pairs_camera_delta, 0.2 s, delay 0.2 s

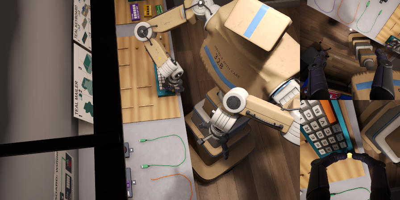R 130 -51 1767, 3 41 91, 97 22 -13, 10, tips 0 -14 130, 0 12 131. L 241 157 1198, 4 42 91, -56 -75 37, 126, tips 0 75 146, 0 -74 147. Base. Camera 1633, -3 -42 -91

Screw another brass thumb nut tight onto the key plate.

R: position x=-1 y=+1 z=+1 rotation rx=+1.6 ry=+13.6 rz=+30.1 grip=-10 thumb thumb_x=+0 thumb_y=+14 thumb_z=-8 index index_x=+0 index_y=-20 index_z=-13 | L: position x=+0 y=+0 z=+0 rotation rx=+0.0 ry=-0.1 rz=+0.0 | base forward=+0 left=+0 turn_left=+0.0
